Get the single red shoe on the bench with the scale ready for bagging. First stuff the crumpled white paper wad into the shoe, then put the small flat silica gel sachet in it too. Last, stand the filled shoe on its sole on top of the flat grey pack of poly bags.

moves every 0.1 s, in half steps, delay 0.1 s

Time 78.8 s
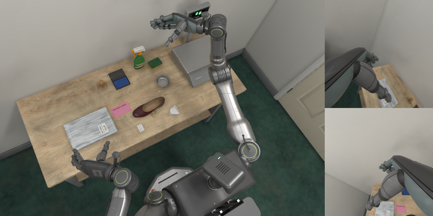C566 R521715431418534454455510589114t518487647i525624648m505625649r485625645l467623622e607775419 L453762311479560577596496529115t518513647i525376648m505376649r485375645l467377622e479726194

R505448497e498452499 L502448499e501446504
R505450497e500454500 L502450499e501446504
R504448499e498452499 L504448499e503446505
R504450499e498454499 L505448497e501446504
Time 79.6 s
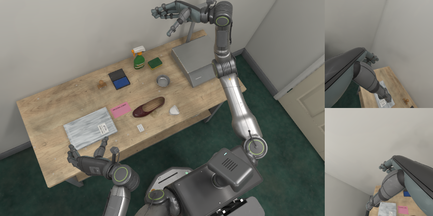C566 R522699430418534455455510589114t518487647i525624648m505625649r485625645l467623622e607759419 L453745311479560577596496529115t518513647i525376648m505376649r485375645l467377622e477709194

hold
hold
hold
hold
hold
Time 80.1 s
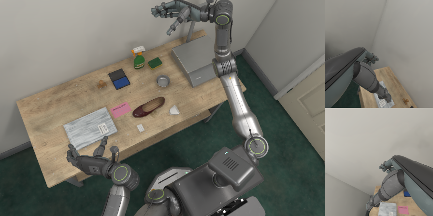C566 R521699430418534454455510589114t518487647i525624648m505625649r485625645l467623622e607758419 L453745311479560577596496529115t518513647i525376648m505376649r485375645l467377622e477708194

hold
R504498499i499500500m500494500r500499500
Ri497500500m500466495r500479501l500494503
Ri495500500m501437470r501444487l503463507
Ri494500500m502442450r503429452l508430486
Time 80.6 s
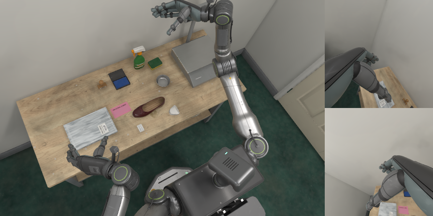C566 R521699430418534454455510589106t518487647i523624648m504598646r485609646l467617625e607758419 L453745311479560577596496529115t518513647i525376648m505376649r485375645l467377622e477708194

Rm503469450r503453440l508435452
Rr502484458l504470447
Rl500497470
Rm500499497l500502489
